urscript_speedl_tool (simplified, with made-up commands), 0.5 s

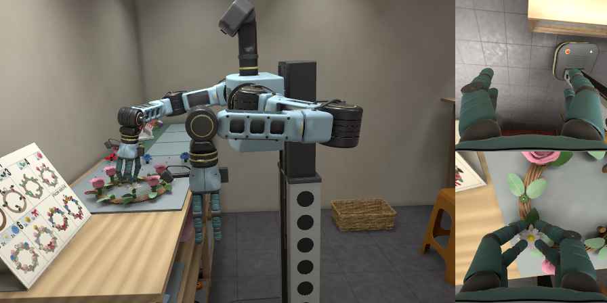R -374 412 1286, -16 99 1, 18 2 98, 11, tips 18 -14 131, 19 13 131, -19 14 131, -19 -14 131. L -60 354 764, 0 100 0, -5 0 100, 112, tips 19 66 131, 19 -66 131, -19 -66 131, -19 66 131. Base. Camera 513, -1 25 97, 100 5 0

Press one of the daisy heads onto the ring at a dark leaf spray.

right: speedl(in_tool([-0.003, -0.001, 0.017, -0.01, 0.01, 0.01]), a=5)
right: rq_move(229)
right: set_thumb([0.000, 0.000, 0.000])
right: set_index([0.000, 0.000, 0.000])
right: set_middle([0.000, 0.000, 0.000])
right: set_ring([0.000, 0.000, 0.000])
left: speedl(in_tool([0.000, 0.000, 0.000, 0.00, 0.00, 0.00]), a=5)
left: rq_move(0)
left: set_thumb([0.000, 0.000, 0.000])
left: set_index([0.000, 0.000, 0.000])
left: set_middle([0.000, 0.000, 0.000])
left: set_ring([0.000, 0.000, 0.000])
set_base([0.000, 0.000, 0.000])
